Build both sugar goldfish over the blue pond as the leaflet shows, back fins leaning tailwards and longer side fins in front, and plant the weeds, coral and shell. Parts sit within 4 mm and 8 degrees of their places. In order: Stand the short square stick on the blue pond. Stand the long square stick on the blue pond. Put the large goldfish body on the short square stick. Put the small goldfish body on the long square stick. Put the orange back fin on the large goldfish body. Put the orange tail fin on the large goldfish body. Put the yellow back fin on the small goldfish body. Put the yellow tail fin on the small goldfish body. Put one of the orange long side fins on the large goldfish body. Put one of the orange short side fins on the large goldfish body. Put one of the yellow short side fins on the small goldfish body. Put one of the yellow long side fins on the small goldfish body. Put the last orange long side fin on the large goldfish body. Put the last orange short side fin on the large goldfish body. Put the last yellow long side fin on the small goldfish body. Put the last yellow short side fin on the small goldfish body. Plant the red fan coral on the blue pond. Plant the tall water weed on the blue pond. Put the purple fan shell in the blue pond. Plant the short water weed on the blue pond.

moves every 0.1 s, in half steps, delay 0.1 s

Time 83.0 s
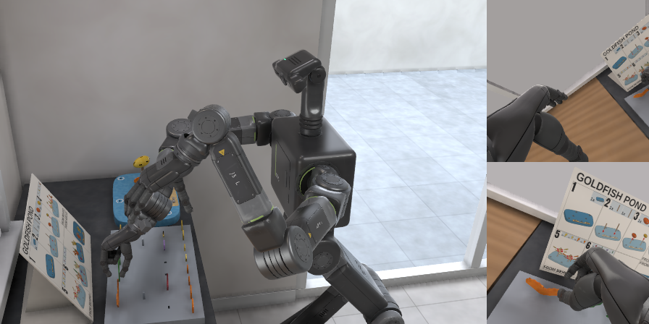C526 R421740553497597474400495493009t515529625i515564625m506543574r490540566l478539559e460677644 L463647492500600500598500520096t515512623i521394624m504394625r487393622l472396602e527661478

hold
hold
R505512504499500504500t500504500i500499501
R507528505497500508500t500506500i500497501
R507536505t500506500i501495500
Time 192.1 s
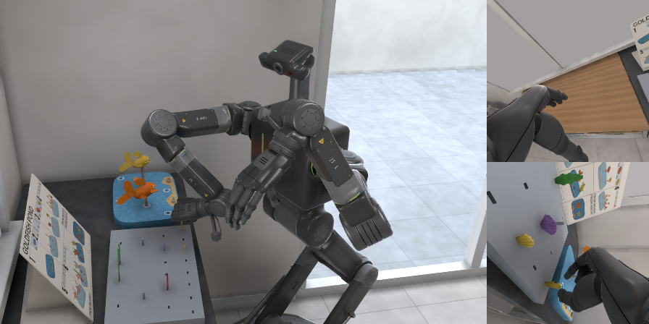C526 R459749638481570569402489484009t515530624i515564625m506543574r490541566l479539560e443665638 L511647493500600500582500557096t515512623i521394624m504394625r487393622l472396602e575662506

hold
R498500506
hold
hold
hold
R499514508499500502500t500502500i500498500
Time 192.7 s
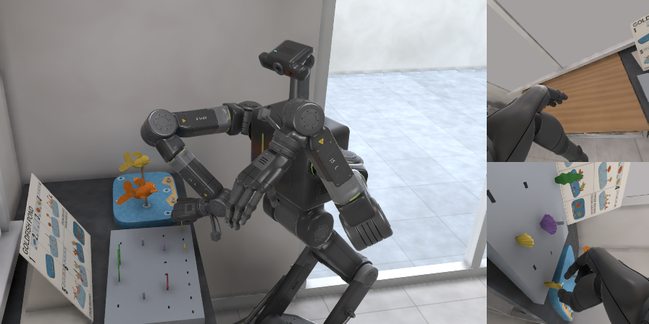C526 R459749638481570569402490484009t515530624i515564625m506543574r490541566l479539560e442665638 L511646493500600500582500557096t515512623i521394624m504394625r487393622l472396602e575662506

R499528515t500504500i500496500
R499534516i500496500
R498526512t500503500i500495500
R499514508t500503500i500495500
Rt500503500i501495500
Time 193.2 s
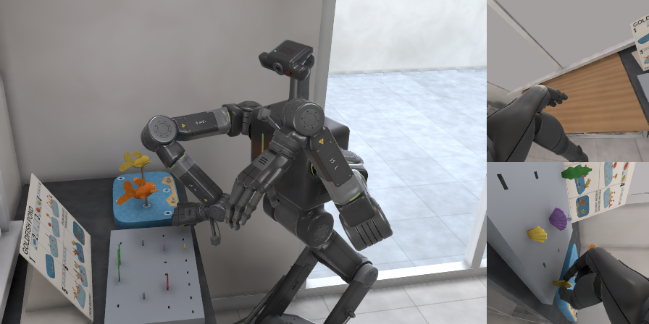C526 R458755641481570569402489484001t515534624i516558626m506543574r490541566l479539560e442670638 L511646493500600500582500557096t515512623i521394624m504394625r487393622l472396602e575662506

Rt500503500i501495500
Rt500503500i501495500
Rt500503501i500495500
Rt500502500i500497499
R499496504t501503499i501495498m500500499
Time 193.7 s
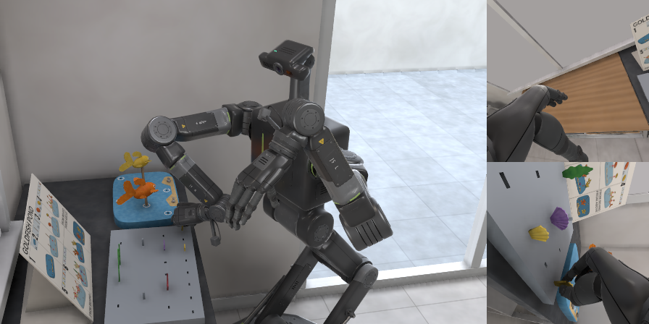C526 R458755640481570568402489484000t515537625i516553626m506543574r490541566l479539560e442670638 L511646493500600500582500557096t515512623i521394624m504394625r487393622l472396602e575662506

R499492504t501508497i501493497m501500497r500500498l500501498
R501478503t501513495i501491496r500500497l501500497
R501462503i501493497m500500497r500500497l501501497
R496442501503502499500i501493497m500500497r500500497l501501498e498450512
R489426502505504498500t501512496m500500497r500500497l500500498e497434522
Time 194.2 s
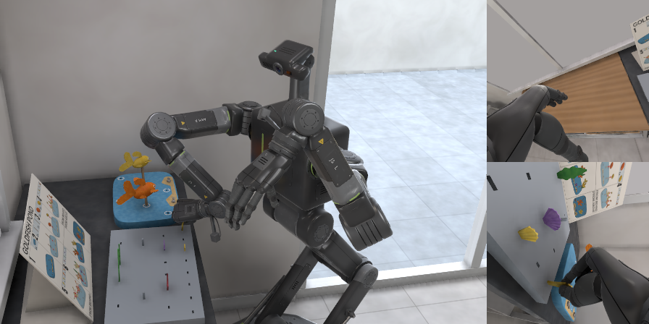C526 R458750641481570568402489484000t515536624i517550625m506543571r490541562l479540556e442667639 L511646493500600500582500557096t515512623i521394624m504394625r487393622l472396602e575662506

R478404501506506496500i501494497m500500497r500500497l500500498e494410540
R470388500506508494500e504390548
R466378501509510493500i501494497m500500497r500501497l500501498e525362545
R465376498511512493500e537362545
R464376500511514493500i501494497m500500497r500501498l500501498e535382557
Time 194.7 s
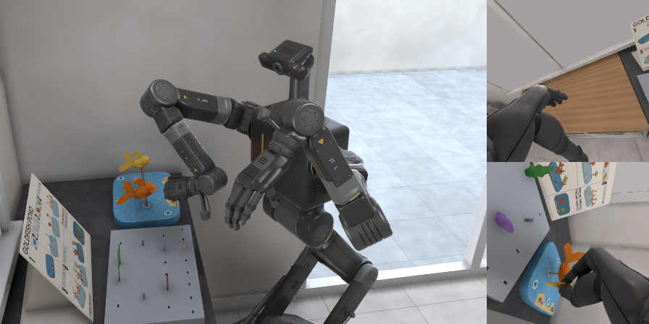C526 R452726641488567573401494489000t515536624i517549625m506543566r490541558l479541553e442644648 L510646493500600500582500557096t515512623i521394624m504394625r487393622l472396602e575662506

R461380501510514491500e535404565
R449384506510516489500m500501498r499501498l500501498e534416567
R435392511513518486500e524440564
R412422522517526476500e498482561
R394456537517530468500e477516553
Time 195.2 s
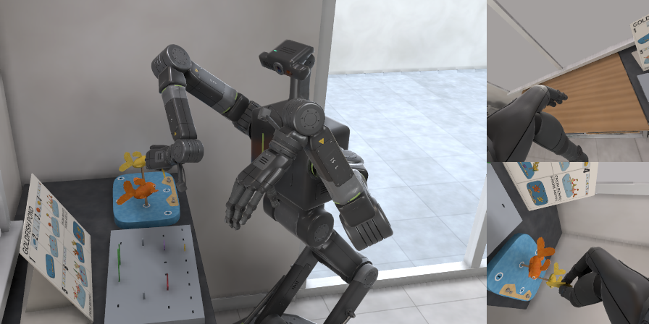C526 R439697642508559580400506505000t515536624i517549625m506544563r490542556l478542551e450621665 L511646493500600500582500557096t515512623i521394624m504394625r487393622l472396602e575661506

R384486555513532462500e466536550
R383496567509532463500e463544551
R393502583504530463500e463552557
R401502595500528462500
R413504603495526465500
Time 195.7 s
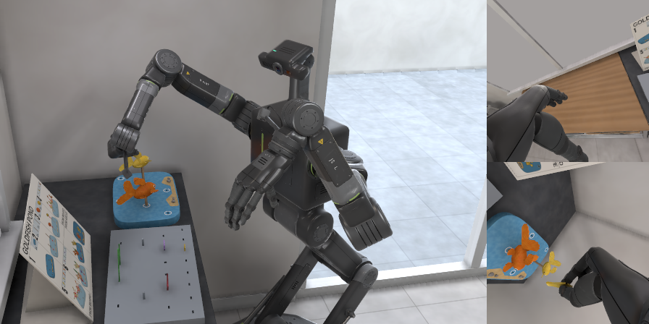C526 R416695655543546578410532530000t515536624i517549625m506544563r490542556l478542551e443629676 L510647493500600500582500557096t515512623i521394624m504394625r487393622l472396602e575662506

R421502610491524465500
R431502618488522468500
R443502622485520469500
R452504625484518473500
R463510625483516475500t502513496i501495498m500501499r500501500
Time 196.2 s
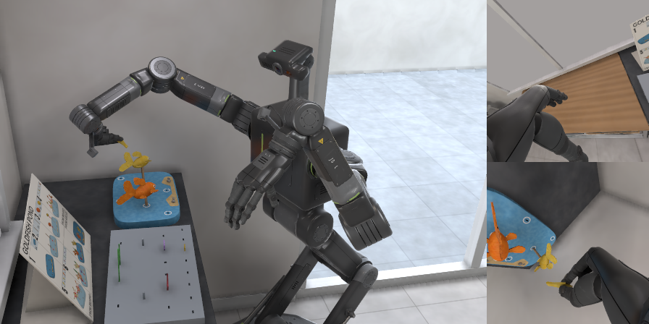C526 R398695684570536561432561542000t515536624i517549625m506544563r490542556l478542551e438641693 L510646493500600500582500557096t515512623i521394624m504394625r487393622l472396602e575662506

R474528622480514478500e495554564
R483548617481514483500e497566564
R492568609482512485500e498574561
R496578602483510488500
R501586594482508490500
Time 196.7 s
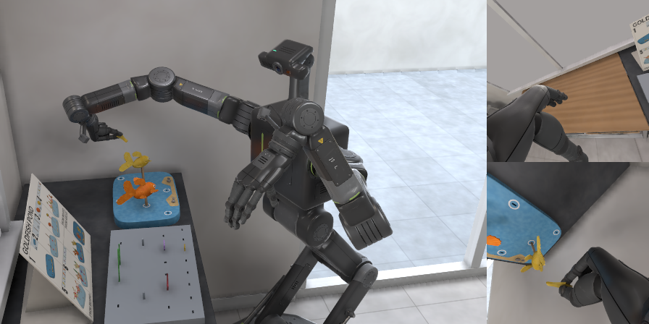C526 R394708711582533547448576538000t515536624i517550625m506545562r490543556l478542551e438656707 L510646493500600500582500557096t515512623i521394624m504394625r487393622l472396602e575662506

R504588586484508492500e501558532
R513584572486508493500
R520576558487506494500
R527552526
R529530502
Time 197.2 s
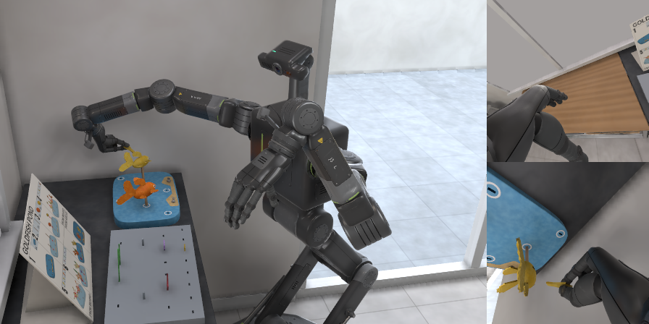C526 R397727726587532538455583532000t515536624i517550625m506545562r490543556l478542551e439667713 L510646493500600500582500557096t515512623i521394624m504394625r487393622l472396602e574662506

R524510491
hold
hold
R501498498t503513495
hold
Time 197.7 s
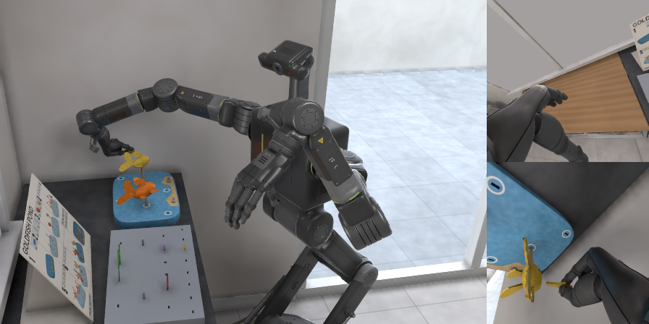C526 R400728725586533539454583532000t515536624i517550625m506545562r490543556l478542551e440667716 L510646493500600500582500557096t515512623i521394624m504394625r487393622l472396602e574662506

R503500499501502498500
R504504499501502496500
R504508499504502495500
R504506499
R507504498
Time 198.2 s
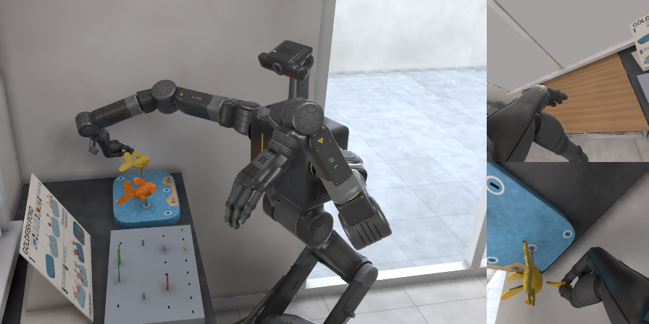C526 R400730725588530538457584534000t516536624i517550625m506545562r490543556l478542551e439668714 L510646493500600500582500557096t515512623i521394624m504394625r487393622l472396602e574662506

R510502497
R512502496500500500500
R512502496
R512502496
R510502495
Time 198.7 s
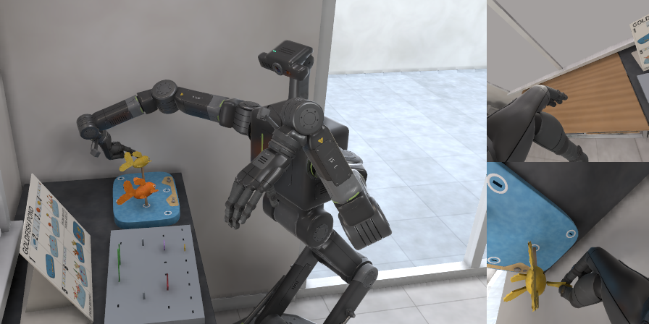C526 R402731724588529538457584534000t516536624i517550625m506545562r490543556l478542551e440668716 L510646493500600500582500557096t515512623i521394624m504394625r487393622l472396602e574662506

R510502495
R510502495
R512504496
R513504494
R510502495
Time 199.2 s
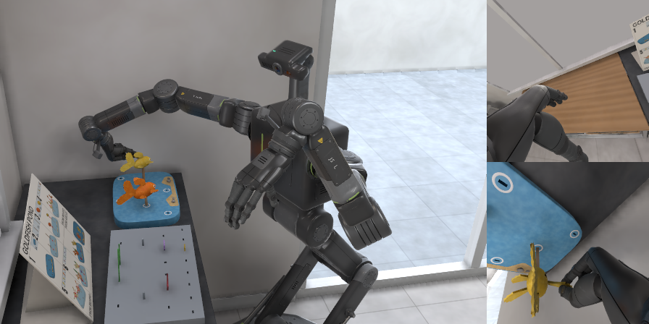C526 R405732723588530538457584534000t516536624i517550625m506545562r490543556l478542551e441668718 L510646493500600500582500557096t515512623i521394624m504394625r487393622l472396602e574662506

R508500496
hold
hold
hold
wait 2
R503496497
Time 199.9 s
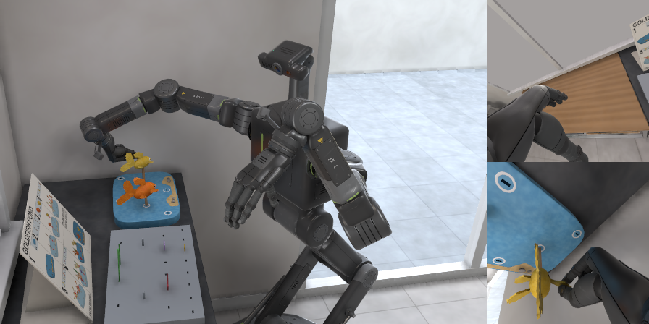C526 R405733723588530538457584534000t517536624i517550625m506545562r490543556l478542551e442668719 L510646493500600500582500557096t515512623i521394624m504394625r487393622l472396602e574662506

R504496495
hold
Rt500514496i501495498
hold
hold
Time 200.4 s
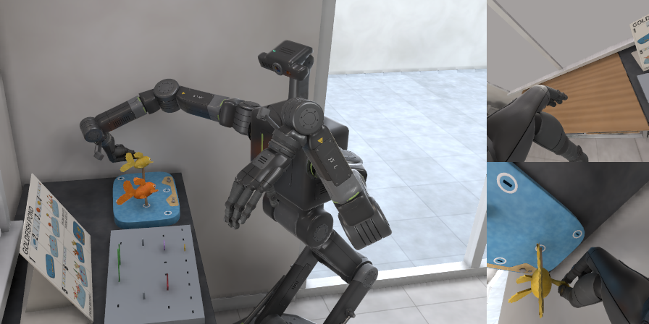C526 R405732722588530538457584534000t517536624i517550625m506545562r490543556l478542551e442668719 L510646493500600500582500557096t515512623i521394624m504394625r487393622l472396602e574662506

hold
R492488506
R480478510501500498500
R473470510504492495500
R478470507508482490500
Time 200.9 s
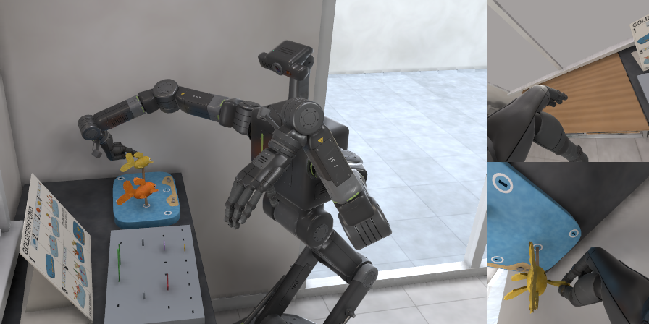C526 R402729724588528539458584534000t516537624i517550625m506545562r490543556l478542551e440668716 L510646493500600500582500557096t515512623i521394624m504394625r487393622l472396602e574662506

R491476501510478489500
R503486497508482490500
R508494494504488495500
hold
R504498501
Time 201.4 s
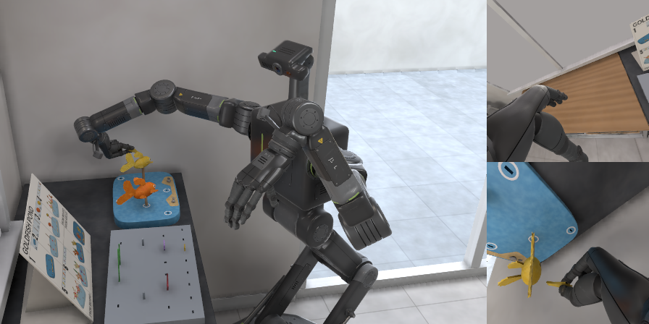C526 R401726724583521552459585533000t515537624i517550625m506545562r490543556l478542551e439667714 L510646493500600500582500557096t515512623i521394624m504394625r487393622l472396602e574662506

hold
hold
hold
R500496500499506504500
R498494499495512509500
R494492500492522516500
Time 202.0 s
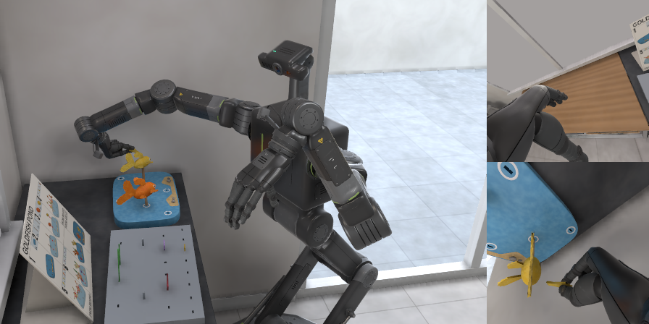C526 R401726724584522550458585533000t515537624i517550625m506545562r490543556l478542551e439667714 L510646493500600500582500557096t515512623i521394624m504394625r487393622l472396602e574662506

R491492501488526521500
R496494501489524519500
R503498499494516513500
R506498496498508506500
R505498498e503492503
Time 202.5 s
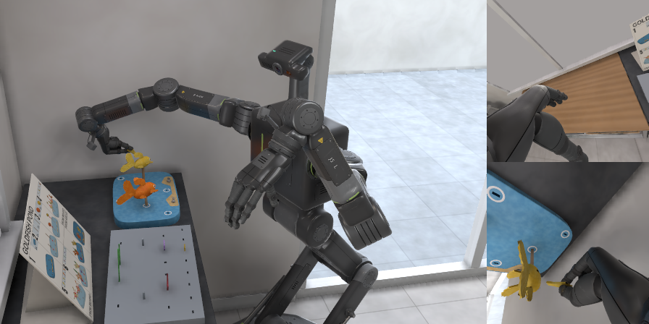C526 R400726723587536533453581535000t515537624i517550625m506545562r490543556l478542551e441667717 L510646493500600500582500557096t515512623i521394624m504394625r487393622l472396602e574662506

hold
hold
hold
R504500501498498499500
R506504500499496497500
R509506499499494497500
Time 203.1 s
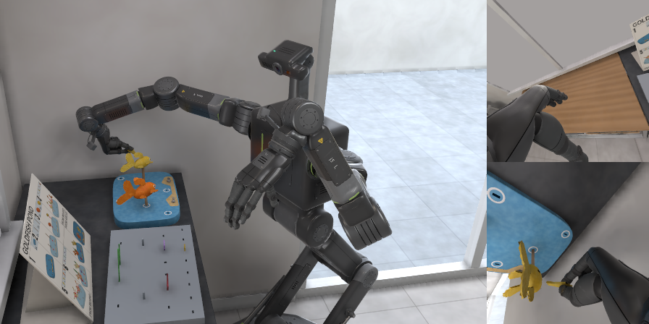C526 R400726723587536533453581534000t515537624i517550625m506545562r490543556l478542551e441666718 L510646493500600500582500557096t515512623i521394624m504394625r487393622l472396602e574662506

R508504496
R507502498
R508502496
R510504495
R512504496
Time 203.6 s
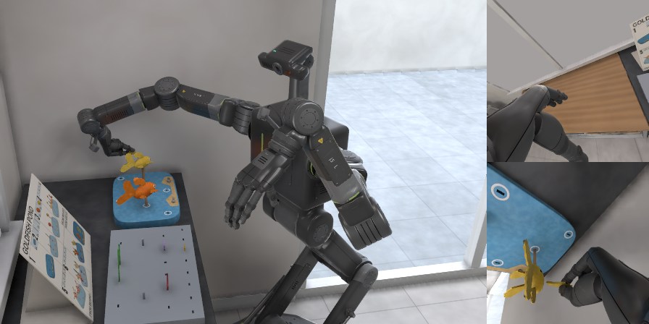C526 R402728722587535535453582533000t515537624i517550625m506545562r490543556l478542551e442666719 L510646493500600500582500557096t515512623i521394624m504394625r487393622l472396602e574662506

R512504496
R512504496
R512504496
R502496501
R500494500
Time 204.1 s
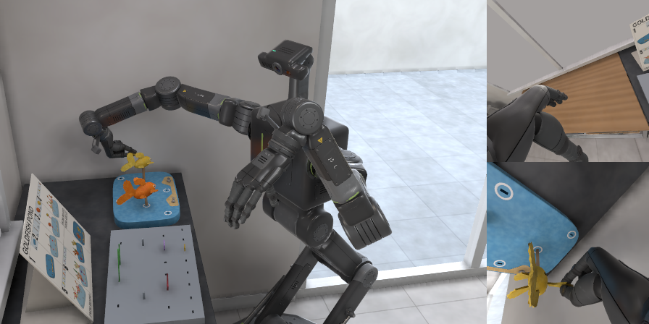C526 R403729722587536535453582533000t513538624i517551625m506545562r490543556l478542551e443666720 L510646493500600500582500557096t515512623i521394624m504394625r487393622l472396602e574662506

Rt505512495i501494497
hold
hold
hold
R497494501
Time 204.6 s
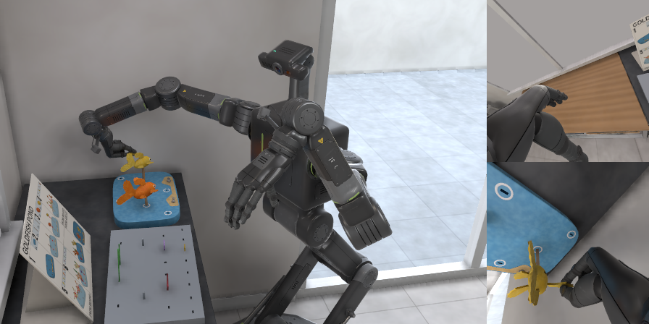C526 R403729722587535535453582533000t514537624i517550625m506545562r490543556l478542551e442666720 L510646493500600500582500557096t515512623i521394624m504394625r487393622l472396602e575662506

R494490504
R492490504
R492492504
hold
hold
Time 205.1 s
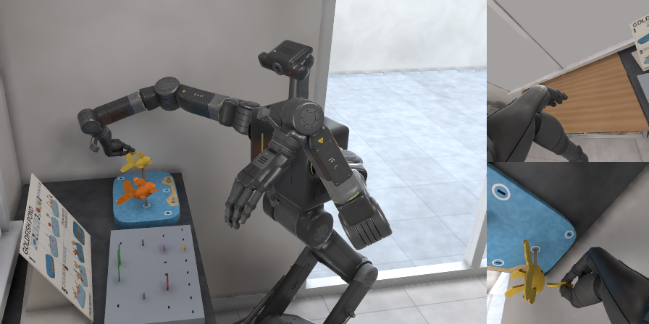C526 R402728723587535535453582533000t514537624i517550625m506545562r490543556l478542551e442666719 L510646493500600500582500557096t515512623i521394624m504394625r487393622l472396602e574662506

R502496501
hold
hold
R503496499505504504500
R503494497515510512500
R503494497516512514500
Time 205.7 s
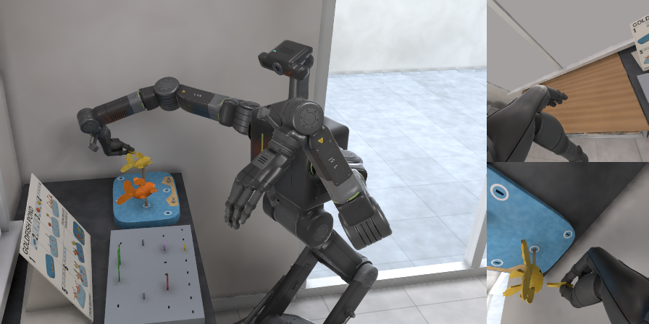C526 R401727723587536534453581535000t514537624i517550625m506545562r490543556l478542551e442666719 L510646493500600500582500557096t515512623i521394624m504394625r487393622l472396602e574662506

R505496498511508510500
R508500496t505513496
R510502497
R510504495
R510504497
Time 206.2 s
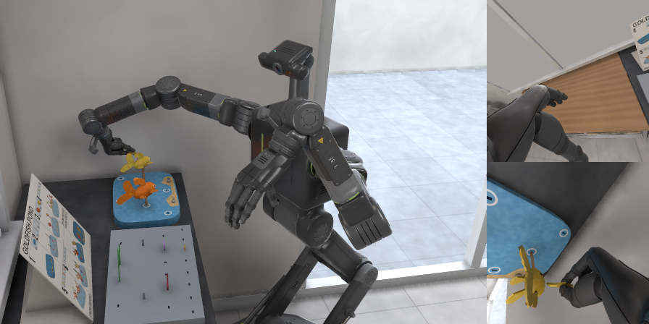C526 R402728722586539533450575543000t515537624i517550625m506545562r490543556l478542551e443666720 L510646493500600500582500557096t515512623i521394624m504394625r487393622l472396602e574662506

R510504495
R512504496
R512504496
R500496500
R500494500
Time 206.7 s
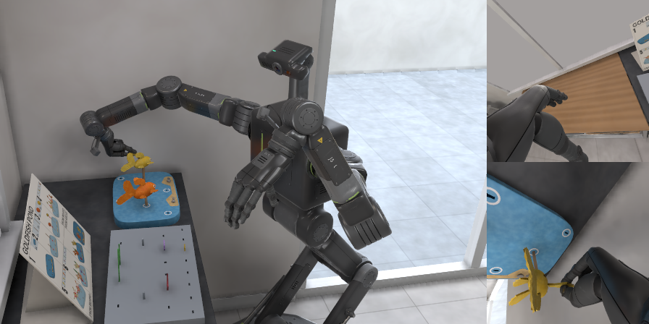C526 R404729721586539533450575543000t513538624i517551625m506545562r490543556l478542551e443666721 L510646493500600500582500557096t515512623i521394624m504394625r487393622l472396602e574662506

hold
hold
hold
hold
R497494501
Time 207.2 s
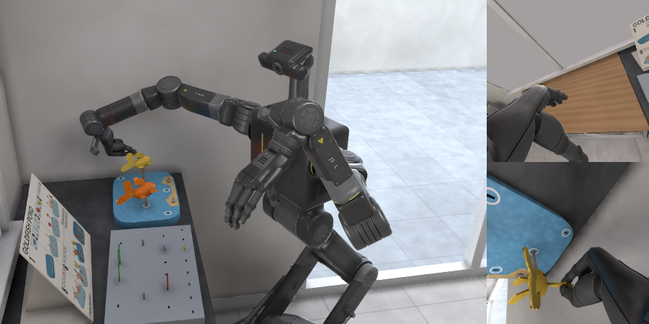C526 R403728722586539533450575543000t514537624i517551625m506545562r490543556l478542551e443666721 L510646493500600500582500557096t515512623i521394624m504394625r487393622l472396602e575662506

R495490502
R490488503
R492490504
R494494504
hold
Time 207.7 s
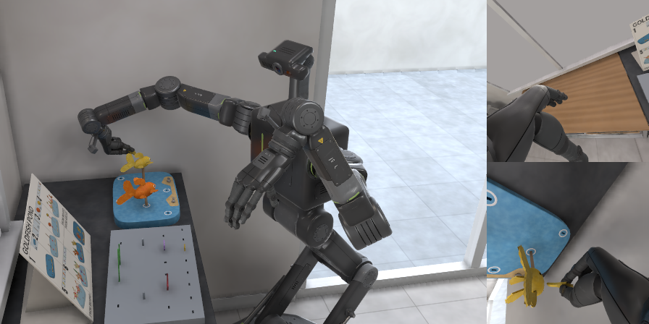C526 R401727722586539533450575543000t515537624i517550625m506545562r490543556l478542551e442666719 L510646493500600500582500557096t515512623i521394624m504394625r487393622l472396602e574662506

hold
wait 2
R503498497503496499500
R506498494504494499500
R509500493504494499500
R510502495
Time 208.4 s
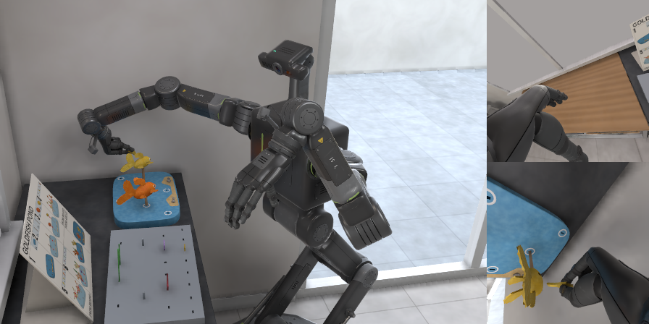C526 R401727722586538536449575543000t515537624i517550625m506545562r490543556l478542551e442666720 L510646493500600500582500557096t515512623i521394624m504394625r487393622l472396602e574662506

R512504496
R512504496
R512506496
R512506496
R503498499
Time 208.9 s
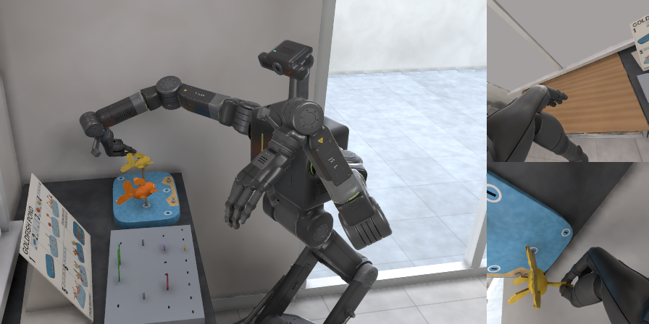C526 R403728721585538536449574543000t514538624i517551625m506545562r490543556l478542551e443666721 L510646493500600500582500557096t515512623i521394624m504394625r487393622l472396602e574662506

R500494500t507512496i501493497
hold
hold
hold
hold
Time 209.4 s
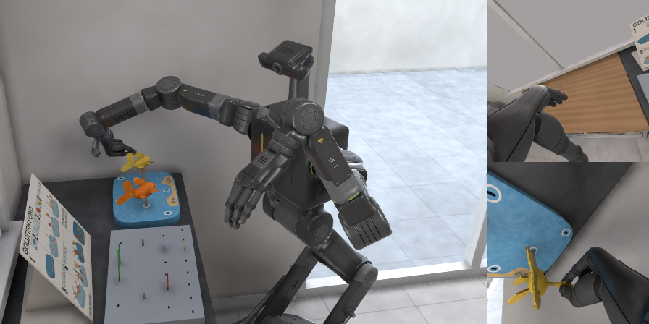C526 R403728721585537536449575543000t515537624i517551625m506545562r490543556l478542551e443666721 L510646493500600500582500557096t515512623i521394624m504394625r487393622l472396602e574662506

R497496501
R495492502
R492490504
R492490506
R494492504
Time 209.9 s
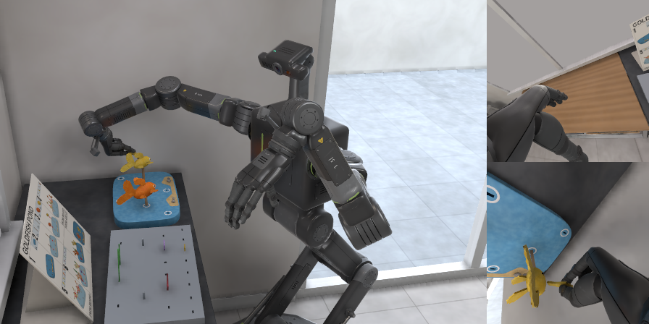C526 R402727722585538536449575543000t516537624i517550625m506545562r490543556l478542551e442666720 L510646493500600500582500557096t515512623i521394624m504394625r487393622l472396602e574662506

hold
hold
hold
R503498499495496496500
R503500497489492490500
R506502496485490488500
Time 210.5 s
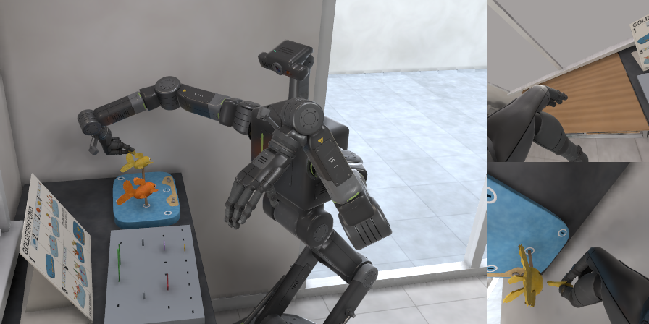C526 R401727722585537537450576541000t516537624i517550625m506545562r490543556l478542551e442666719 L510646493500600500582500557096t515512623i521394624m504394625r487393622l472396602e574662506

R506502496
R508502496
R510502497
R511502498
R511502498
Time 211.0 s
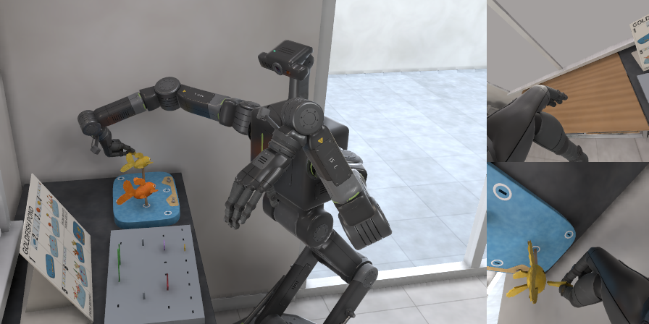C526 R403728721586535538452580535000t516537624i517550625m506545562r490543556l478542551e442666720 L510646493500600500582500557096t515512623i521394624m504394625r487393622l472396602e574662506

R510504497
R510506495
R502496501
R502494501
hold
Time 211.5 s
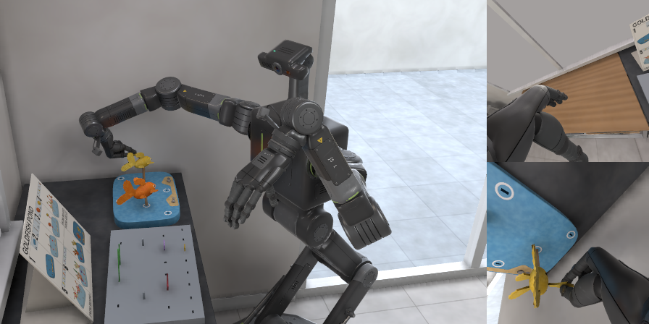C526 R403729721586535538452580535000t514537624i517550625m506545562r490543556l478542551e443667721 L510646493500600500582500557096t515512623i521394624m504394625r487393622l472396602e574662506

hold
hold
hold
R498494499
R493492502
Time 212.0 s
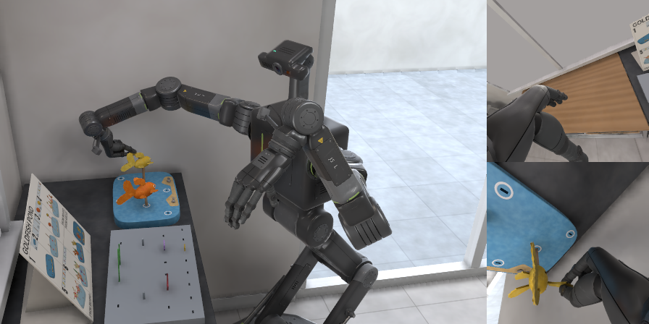C526 R403728721586535538452580535000t515537624i517550625m506545562r490543556l478542551e443667720 L510646493500600500582500557096t515512623i521394624m504394625r487393622l472396602e574662506

R492490504
R494492504
hold
R500496500
hold
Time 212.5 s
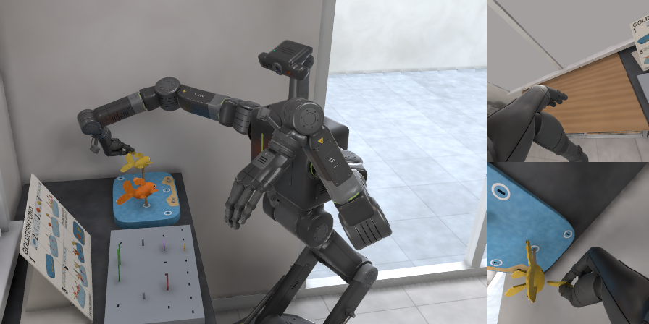C526 R402727722586535538452580535000t516537624i517550625m506545562r490543556l478542551e442666719 L510646493500600500582500557096t515512623i521394624m504394625r487393622l472396602e575662506

hold
R502498501500496500500
R505502504503492499500
R507504505504492499500
R508504503
R508502501
R510502497
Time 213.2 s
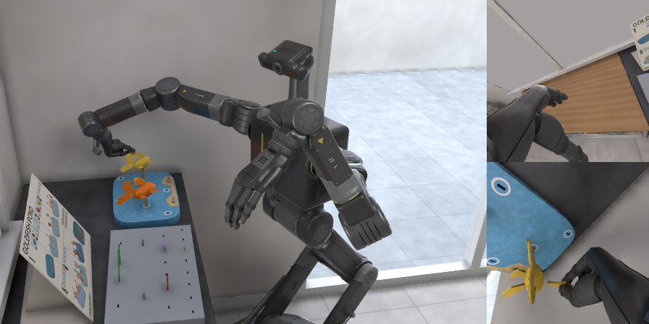C526 R402728722584534542450580534000t516537624i517550625m506545562r490543556l478542551e442667720 L510646493500600500582500557096t515512623i521394624m504394625r487393622l472396602e574662506

R510502495
R510502495
R510504495
R510504495
R510504495
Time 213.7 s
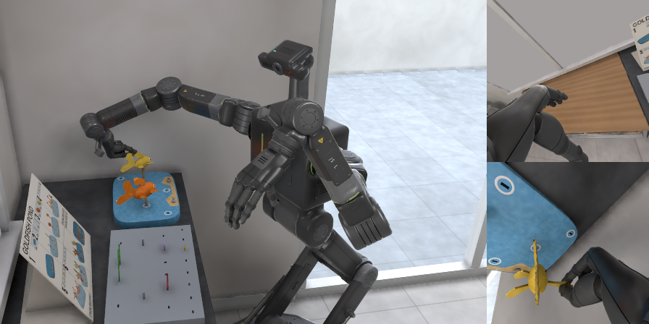C526 R404729722584534542450580534000t516537624i517550625m506545562r490543556l478542551e443667721 L510646493500600500582500557096t515512623i521394624m504394625r487393622l472396602e574662506

R510504495
R511504493
R511504493
R503498499
hold
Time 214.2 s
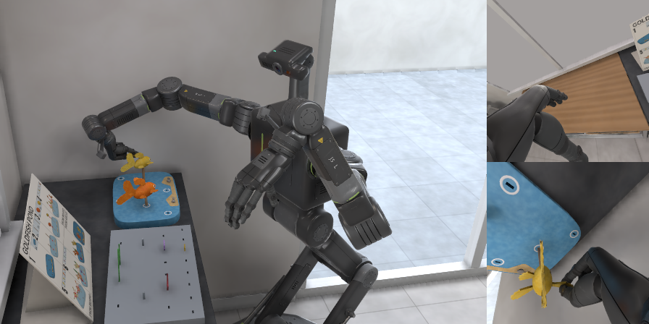C526 R406730721584534542450580534000t515537624i517551625m506545562r490543556l478542551e444667722 L510646493500600500582500557096t515512623i521394624m504394625r487393622l472396602e574662506

hold
hold
hold
hold
hold
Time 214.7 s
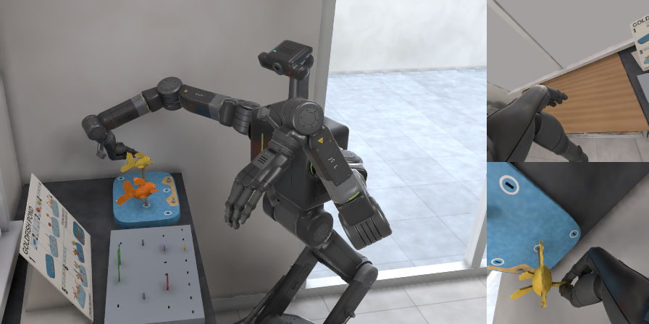C526 R405730721584534542450580534000t516537624i517550625m506545562r490543556l478542551e444667722 L510646493500600500582500557096t515512623i521394624m504394625r487393622l472396602e574662506

R504496499497506503500
R506496500495514507500
R511498500495516509500
R511502498496510505500
R512502496
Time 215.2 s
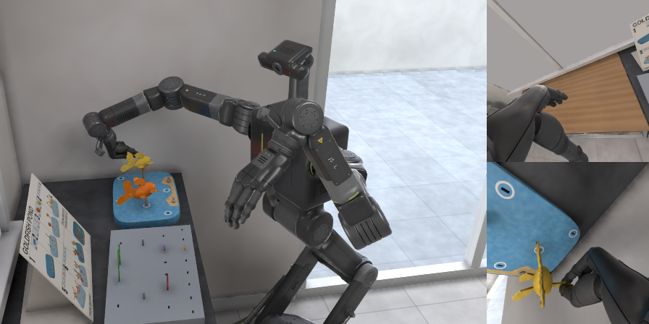C526 R406730721585538535450579536000t516537624i517551625m506545562r490543556l478542551e445667724 L510646493500600500582500557096t515512623i521394624m504394625r487393622l472396602e574662506

Rt503513496i501494497
hold
hold
R503498497t502509497i501496498
Rt501503499i500499500
Rt500499500i500501500
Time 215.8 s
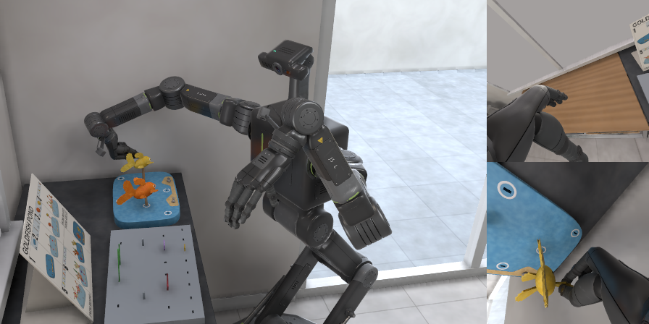C526 R407731721586539534450579536000t516537624i517551625m506545562r490543556l478542551e446668725 L510646493500600500582500557096t515512623i521394624m504394625r487393622l472396602e574662506

R503498497t501499500i500501500
Rt501498500i500502501
Rt501498500
Rt500494500i499509501m500499502r500499502l500499501
R500496500t499491500i498516499m500499506r500498504l500498504
